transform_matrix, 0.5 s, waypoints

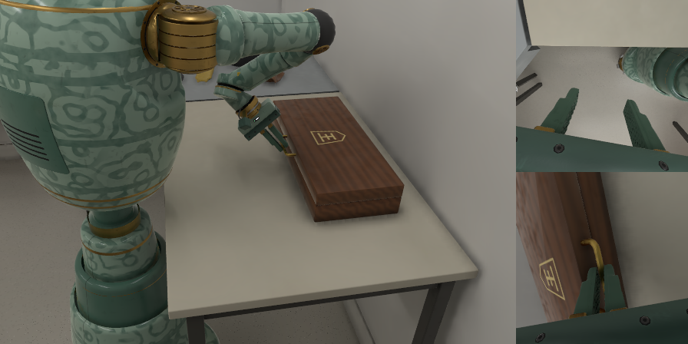R 397 -239 876, 28 -61 -74, -53 54 -65, 8. L 334 227 1003, 1 0 -100, -85 -53 -1, 60. Base. Camera -564 -796 1537, 69 46 -56, 56 -83 1
right matrix: -0.798 -0.535 0.277 0.397 -0.577 0.544 -0.609 -0.239 0.175 -0.646 -0.743 0.876; gripper: 0.008
left matrix: 0.528 -0.849 0.008 0.334 -0.849 -0.528 0.002 0.227 0.002 -0.007 -1.000 1.003; gripper: 0.060
base: 0.000 0.000 0.000

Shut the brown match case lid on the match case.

right matrix: -0.802 -0.534 0.268 0.397 -0.571 0.553 -0.607 -0.238 0.176 -0.640 -0.748 0.878; gripper: 0.023
left matrix: 0.528 -0.849 0.007 0.335 -0.849 -0.528 0.002 0.227 0.002 -0.007 -1.000 1.003
